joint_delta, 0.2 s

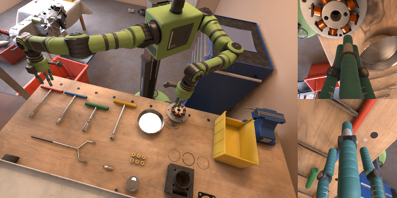R joints -35 103 -124 65 -99 -78 -70, -94 -723 97, 12 -12 -99, -96 -26 -9, 48. L joints 86 -8 -88 84 83 -85 157, 394 -169 103, 5 -14 -99, 90 -41 11, 10. Torso joints 759. Camera 629 -560 760, -43 35 -83, 53 85 8

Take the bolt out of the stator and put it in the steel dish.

R500500500501500500500500 L482493504505467561412490
